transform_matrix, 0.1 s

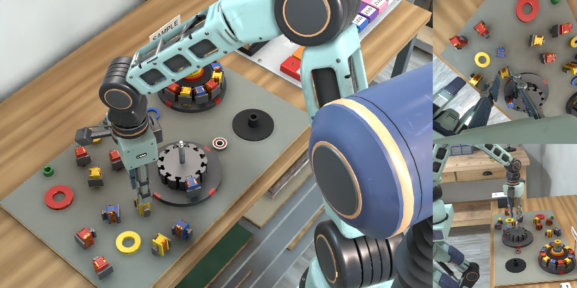R 459 39 94, -1 0 -100, 90 -44 0, 30. Base. Camera -115 505 1106, 41 -49 -77, -77 -64 0
matrix: 0.437 0.900 -0.006 0.459 0.900 -0.437 -0.001 0.039 -0.004 -0.005 -1.000 0.094; gripper: 0.030
base: 0.000 0.000 0.000

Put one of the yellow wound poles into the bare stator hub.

matrix: 0.436 0.900 0.001 0.460 0.900 -0.436 0.003 0.040 0.003 -0.001 -1.000 0.087
